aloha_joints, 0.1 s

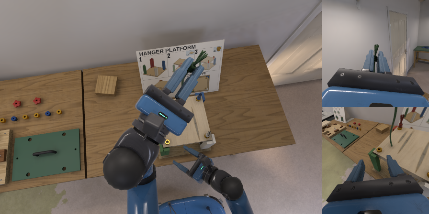R joints -26 -3 136 17 -73 166, 471 40 1070, 64 61 -47, 69 -72 0, 64. L joints -3 65 121 40 -85 164, 581 43 1587, 71 -69 18, -61 -71 -35, 15. Torso joints 682. Base. Camera 390 133 1940, 33 -5 -94, -17 -99 -1
[-0.057, 1.142, 2.121, 0.703, -1.486, 2.863, 0.15, -0.448, -0.049, 2.381, 0.289, -1.278, 2.903, 0.68, 0.682, 0.000, 0.000, 0.000]

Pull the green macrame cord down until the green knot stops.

[-0.057, 1.142, 2.121, 0.703, -1.487, 2.863, 0.12, -0.448, -0.049, 2.381, 0.289, -1.278, 2.903, 0.68, 0.682, 0.000, 0.000, 0.000]
